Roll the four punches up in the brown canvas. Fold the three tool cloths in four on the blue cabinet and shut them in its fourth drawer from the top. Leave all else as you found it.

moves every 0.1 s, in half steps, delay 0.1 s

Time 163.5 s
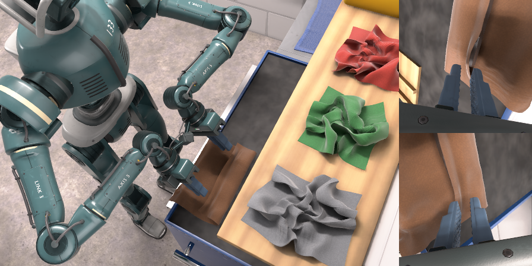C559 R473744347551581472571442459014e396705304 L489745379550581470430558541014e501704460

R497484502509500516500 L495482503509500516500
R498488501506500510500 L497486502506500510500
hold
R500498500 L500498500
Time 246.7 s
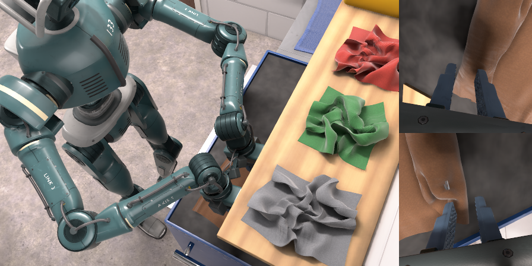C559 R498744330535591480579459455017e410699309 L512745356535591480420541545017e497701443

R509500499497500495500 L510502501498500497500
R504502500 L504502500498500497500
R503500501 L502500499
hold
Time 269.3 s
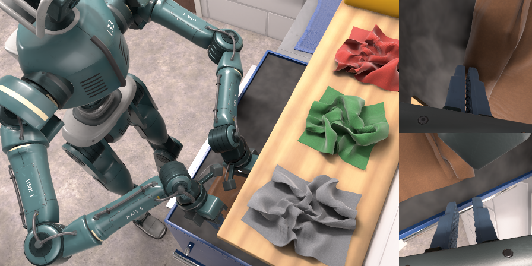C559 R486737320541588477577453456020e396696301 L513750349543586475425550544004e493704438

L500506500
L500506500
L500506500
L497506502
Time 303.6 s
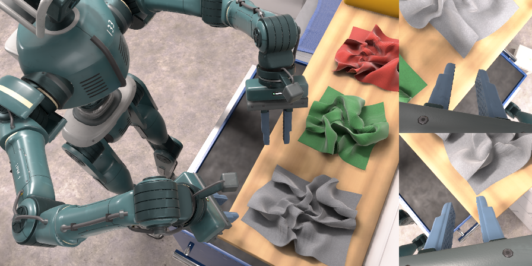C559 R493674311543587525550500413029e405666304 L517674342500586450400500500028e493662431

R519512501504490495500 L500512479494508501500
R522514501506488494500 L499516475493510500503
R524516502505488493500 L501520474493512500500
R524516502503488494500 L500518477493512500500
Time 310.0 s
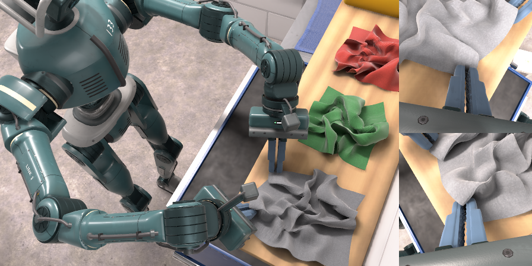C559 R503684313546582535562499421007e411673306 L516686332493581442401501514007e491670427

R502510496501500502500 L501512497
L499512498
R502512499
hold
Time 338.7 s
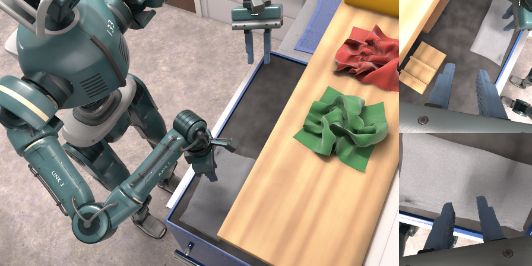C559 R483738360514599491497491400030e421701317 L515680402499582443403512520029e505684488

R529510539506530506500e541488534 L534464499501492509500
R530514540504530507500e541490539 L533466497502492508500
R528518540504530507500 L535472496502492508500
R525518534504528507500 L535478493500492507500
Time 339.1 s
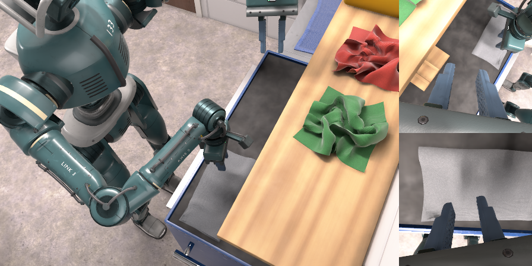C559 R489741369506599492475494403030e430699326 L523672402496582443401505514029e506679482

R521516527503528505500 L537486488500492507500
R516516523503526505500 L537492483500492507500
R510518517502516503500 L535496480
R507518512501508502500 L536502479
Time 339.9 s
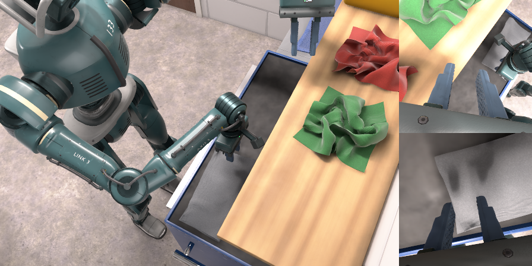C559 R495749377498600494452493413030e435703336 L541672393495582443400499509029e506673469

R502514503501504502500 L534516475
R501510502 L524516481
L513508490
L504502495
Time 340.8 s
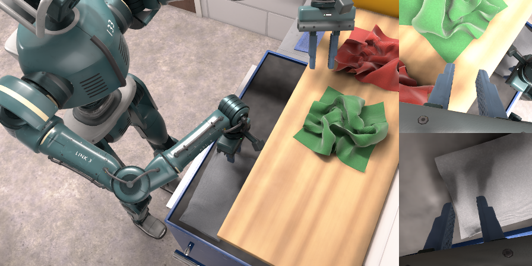C559 R495751378497600494450493414030e435704337 L547675388495582443400500508029e506671464

R500508504
R502510503
R502512503
R500510504
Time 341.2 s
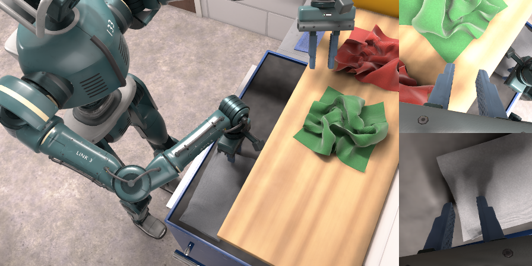C559 R496753378497600494450493414030e436705338 L547675388495582443400500508029e506671464

R499510503
R500510500
R500510500
R500508500
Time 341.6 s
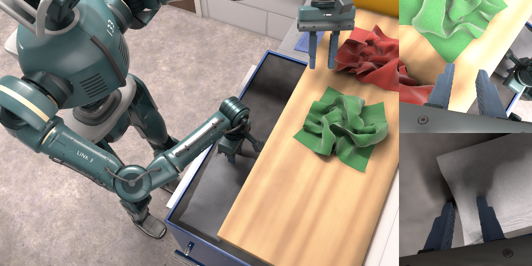C559 R496756379497600494450493414030e435706338 L547675388495582443400500508029e506671464

R500506500498502501500
R500500500500500500500
hold
R500500500500500500500
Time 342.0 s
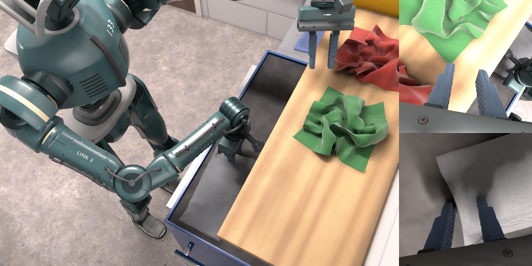C559 R496756379497600494450493414030e435706338 L547675388495582443400500508029e506671464

R500500500
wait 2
R500502500
R500504500
R500506500
hold
R500508500498500501497
R499508498
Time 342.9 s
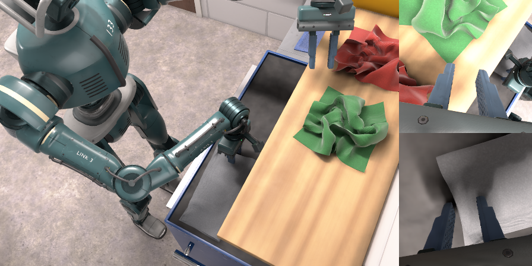C559 R496756379497600494450493414028e436706339 L547674388495582443400500508029e506671464

R497508495499502503495
R496508493
R494508490498500501493
hold
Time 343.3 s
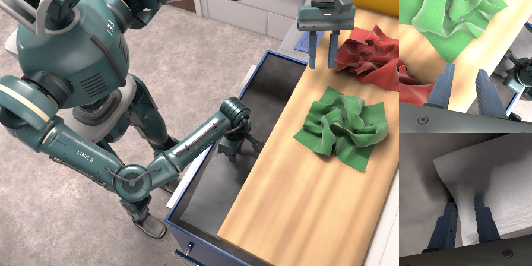C559 R495756379497600494450493414019e435706338 L547675388495582443400500508029e506671464

R496508493498500501495
R496508493
R496508493500500500494
R496508493
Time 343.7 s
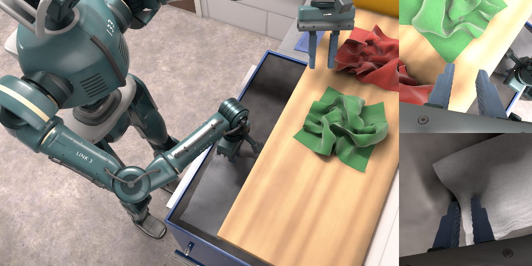C559 R495756378497600494450493414012e435706337 L547674388495582443400500508029e506671464

R496508493501500502496
R496508493
R496508493
R496508493
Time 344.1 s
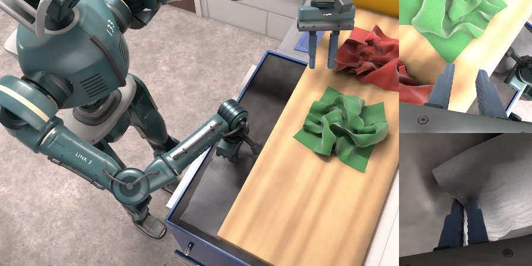C559 R494755377497600494450493413007e434706336 L547674388495582443400500508029e506671464

hold
R497508495
hold
hold
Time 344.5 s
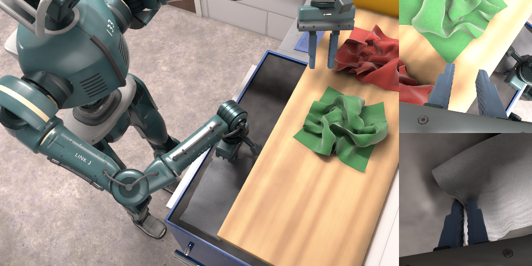C559 R494755376497600494450494413007e434706336 L547674388495582443400500508029e506671464

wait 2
R499506498
R499504498498502501500
R499502498
hold
R499498498501500502500
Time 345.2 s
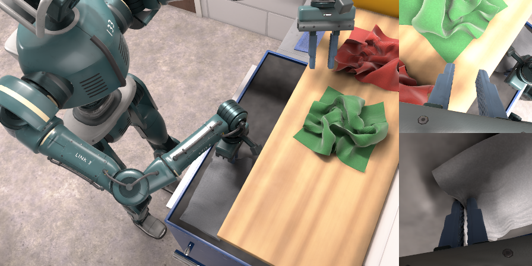C559 R494755376497600494450493414007e434706336 L547675388495582443400500508029e506671464

R499494498503500501500
R499490498502500499495
R498486497502500499500
R498482497502500499500
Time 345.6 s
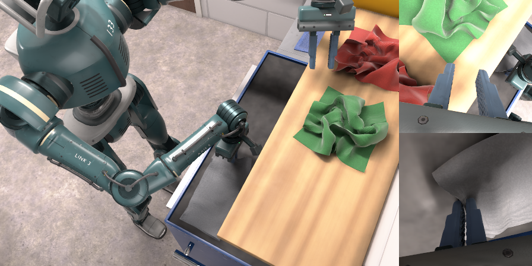C559 R494753376497600495450494414002e434706335 L547675388495582443400500508029e506671464

R498480497502500499500
R499482498502500499500
R499486498502500499500
hold
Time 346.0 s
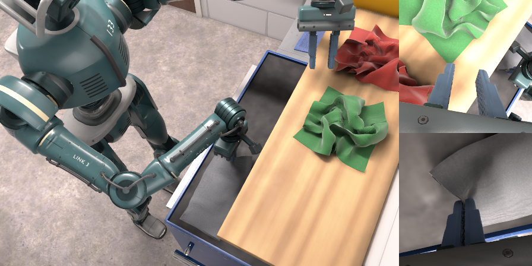C559 R493749375498600496450496414002e433705334 L547674388495582443400500508029e506671464

R502498499
hold
hold
hold
R498492497502500499500
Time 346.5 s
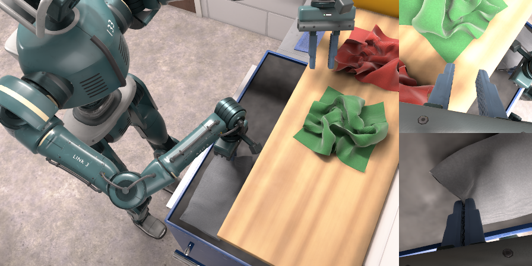C559 R494749375498600496450496414002e433704334 L547675388495582443400500508029e506671464

R495484491503500498500
R492476486505500497500
R490470483505500497500
R490468478505500497500
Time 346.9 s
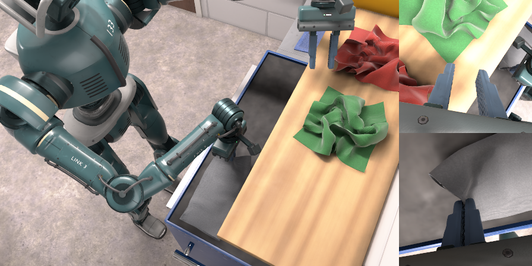C559 R492745373500600499450499414002e431703330 L547675388495582443400500508029e506671464

R490470478507500496500
R489476477507500496500
R488480475507500496500e478482466
R485482474507500496500e475474461
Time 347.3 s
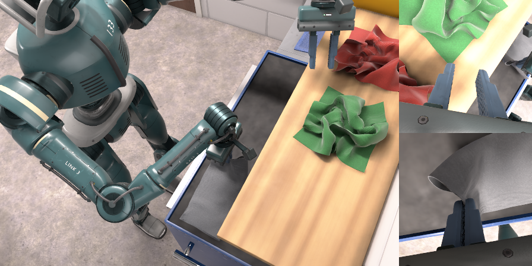C559 R490739368503600504450505414002e427701323 L547675388495582443400500508029e506671464

R486482471509500495500e469484462
R484484468511500496500
R483486466511500496500
R482488464510500494500
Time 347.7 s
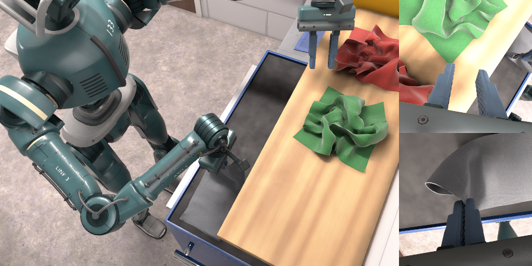C559 R487735361506599512450513414002e419699315 L547674388495582443400500508029e506671464

R482490464510500494500
R482492464512500493500
R483498466512500493500
R483504466510500494500
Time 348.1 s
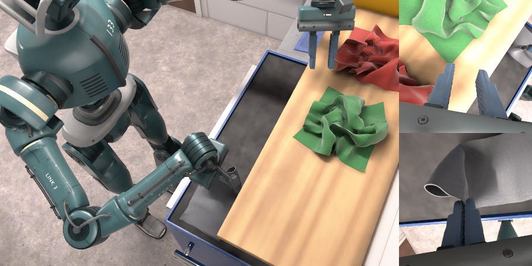C559 R483733353512597520451523416002e410701309 L547675388495582443400500508029e506671464

R483510466509500495500
R481516467509500495500
R483520466510500494500
R483522466510500494500
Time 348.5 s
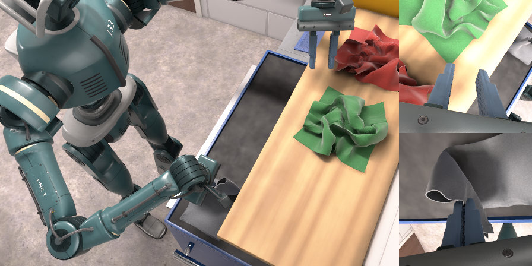C559 R478736345517594529453533418002e400704305 L547675388495582443400500508029e506671464

R483524471510500494500e459522494
R485524474509500495500
R488524475509500495500
R489522477507500496500
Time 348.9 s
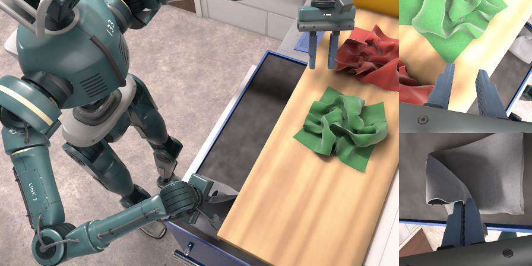C559 R475741339520592535454540421002e391708304 L547675388495582443400500508029e506671464

R488520479505500497500
R489520481505500497500
R490522483505500497500
R493520483505500497500
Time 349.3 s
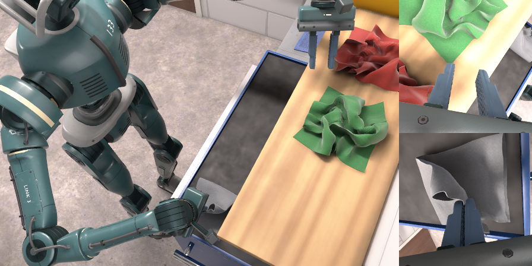C559 R473745334522589539455545423002e386709303 L547675388495582443400500508029e506671464

R494520485505500497500
R494516490
R496512493502500499500
R498506497
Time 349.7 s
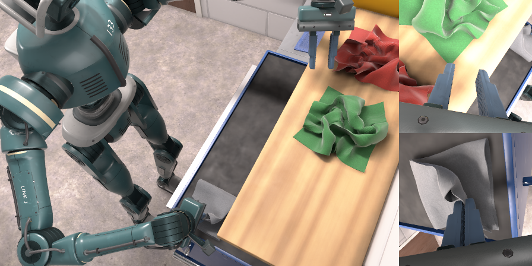C559 R472749332524588541456548424002e383710303 L547675388495582443400500508029e506671464

hold
hold
R499502498
R498506497502498499500
R497508495
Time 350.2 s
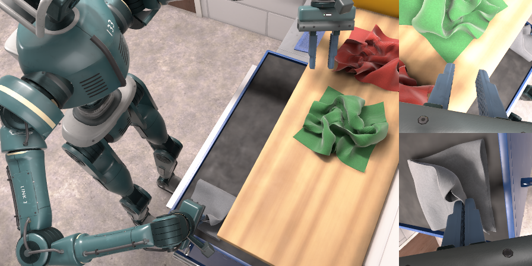C559 R471750331524588542456548424002e383711303 L547675388495582443400500508029e506671464

R496510493502500499500
R495510491
R495510491502500499500
R497508495
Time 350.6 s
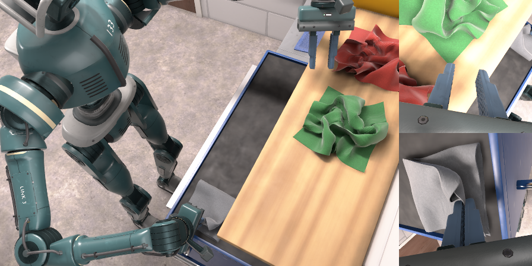C559 R470752329525587543457550425002e381711303 L547675388495582443400500508029e506671464

R498504497
R498502497
hold
hold
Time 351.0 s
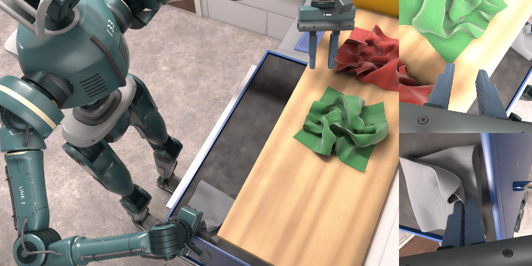C559 R470753329525587543457550425002e381711303 L547675388495582443400500508029e506671464

hold
R500500500500500500510
R500500500500500500505
R500498500500500500508
hold
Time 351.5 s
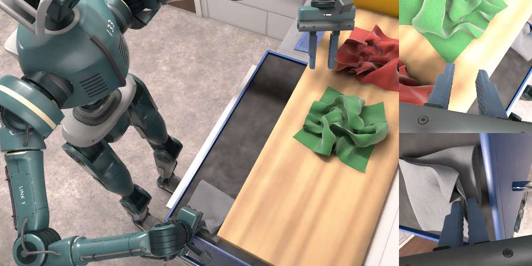C559 R470753328525587543457550425005e381711303 L547675388495582443400500508029e506671464

R499494498500500500507
R496492498
R495488496
R496484493
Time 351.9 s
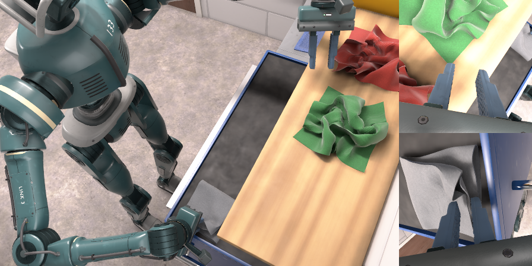C559 R469752328525587543457550425016e380710303 L547675388495582443400500508029e506671464

R496480493500500500505
R495478496499498498500
R496474500495496496500
R495468503490494494500
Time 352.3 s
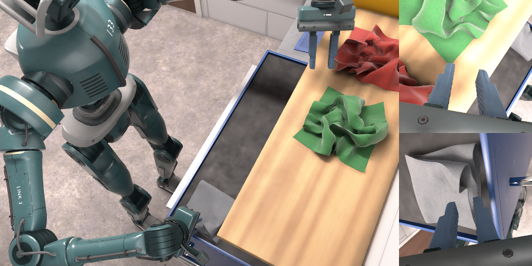C559 R468747327525587543458550424021e379708302 L547675388495582443400500508029e506671464

R492460507487492494504
R488456511488492491500
R489458513489494493500
R491466512493496495500
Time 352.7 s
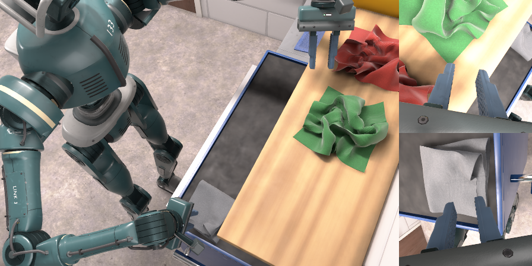C559 R466737329529589535466544417025e377705300 L547675388495582443400500508029e506671464

R496478509496496498500
R498490504
hold
hold
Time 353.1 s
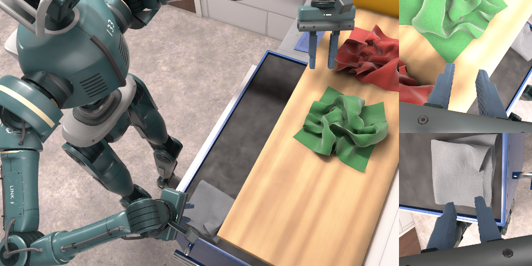C559 R465734330529589534468543416025e377704300 L547675388495582443400500508029e506671464

R503496501496498498500
R504488502490492494500
R506476506484488493500
R508470509481486490500
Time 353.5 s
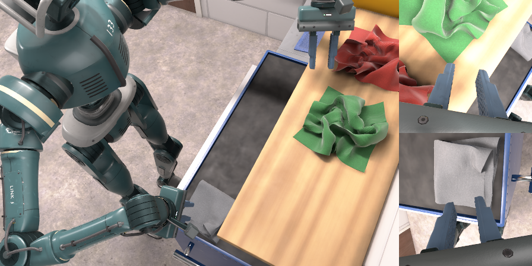C559 R466731331531591529474538411025e378703300 L547675388495582443400500508029e506671464

R510464510478484490500
R510462510479482491503
R511458512481484490500
R512456514480484489500
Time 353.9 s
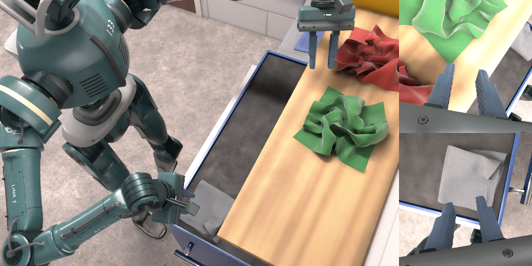C559 R468723333535592519488524404028e382700299 L547675388495582443400500508029e506671464

R512452516478484490500e526474497
R513450515479484491500
R514448517481484490500
R516448519482484489500
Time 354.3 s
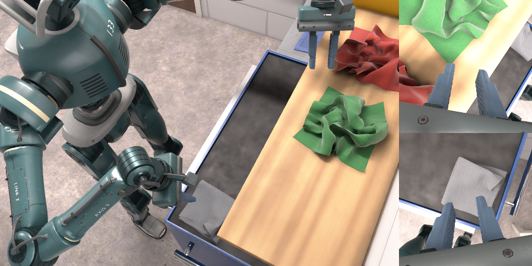C559 R471712337541591508502508400028e389695299 L547675388495582443400500508029e506671464

R517444520485480490500
R519438524491478492500
R524424525498476492500
R528414525502476492500
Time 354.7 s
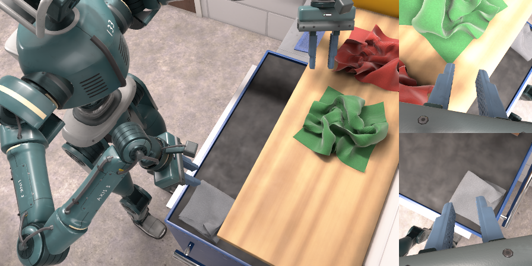C559 R475697342546589509518500402028e397689300 L547675388495582443400500508029e506671464

R536412526502476492500
R538412526502474492500
R540424525503474494500
R544438523503476494500
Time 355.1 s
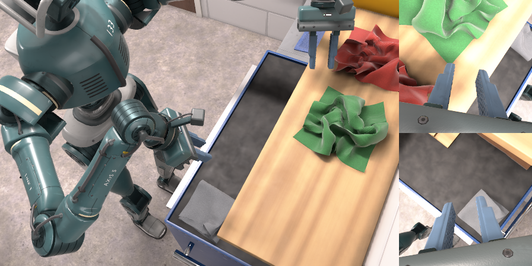C559 R483678348548586520537500407028e409680305 L547675388495582443400500508029e506671464

R546460520501480495500
R549480518501484495500
R557492515501486495500
R566496510502490496500
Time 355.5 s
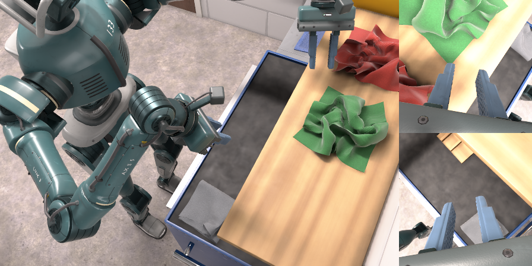C559 R496672353548583528551500414028e418676310 L547675388495582443400500508029e506671464

R570496505501492497500
R574498503501492497500
R568500502501492497500
R562500499501492497500
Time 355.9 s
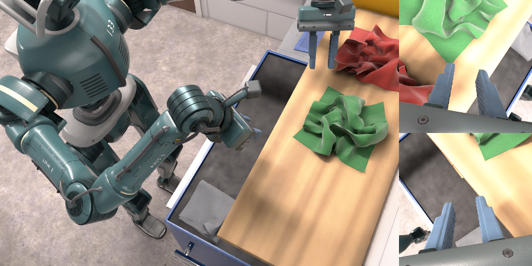C559 R510672353547583531556500417028e427673319 L547675388495582443400500508029e506671464

R555502498501496497500 L501502497503500501500
R548506500 L504506495504500500500
R545510497 L507508492506500499500
R542516496 L509510488506500499500
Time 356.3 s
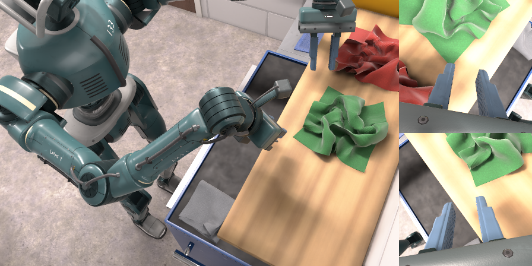C559 R521673353547582533557500418028e433670326 L548676387495583445400500508029e505670462

R539520496 L511514482504502500500
R535520496 L512516481504500500500
R526518497 L512514484504500500500
R515514498 L507508489503500498500
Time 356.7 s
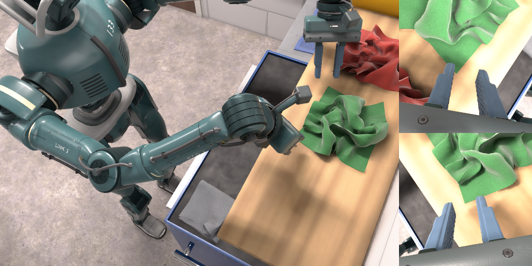C559 R529677353547582533557500418028e437669332 L550679384495585448400499509029e504668456

R506508499 L503504494
L501502497500500500500
hold
hold
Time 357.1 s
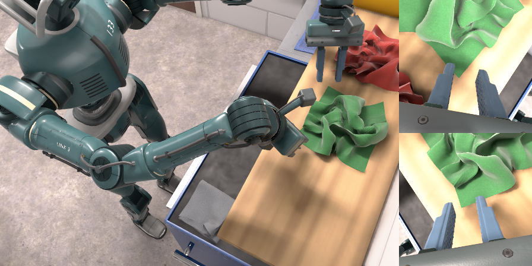C559 R530678352547582532557500418028e437669332 L551679383495586449400500509029e504668455

R500500500
R502502503 L501502497
R506506506 L500506496
R506508506 L500508493
R506508506500498500500 L500508493
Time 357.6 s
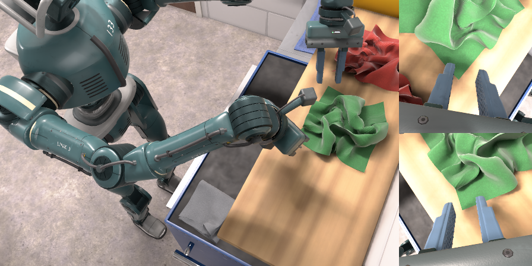C559 R531679353547582532557500418028e438669333 L551680382495586449400500509029e504668454

R506508506 L498508492
R504508507 L498508492
R504508507 L500508493
R504508507 L500508493
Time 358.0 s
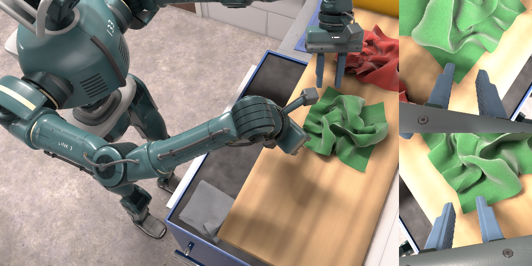C559 R532681355547582533558500418028e438670334 L551682380495586449400500509029e503669453

R506508506 L499508494
R505510504 L499510494
R502510503 L500510496
R501510502 L501510497
